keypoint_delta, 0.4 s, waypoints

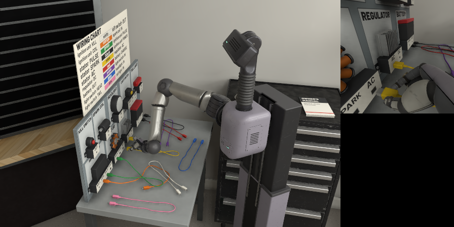R -214 1066 1530, -80 58 17, 21 1 98, 6, tips 12 26 105, 14 52 106, 6 38 52, -9 36 47. Base. Camera 1122, 0 49 87, 100 1 0

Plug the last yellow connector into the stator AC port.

R489498499504502509502502497t503522492i503479491m500500500r500500500 B500500500
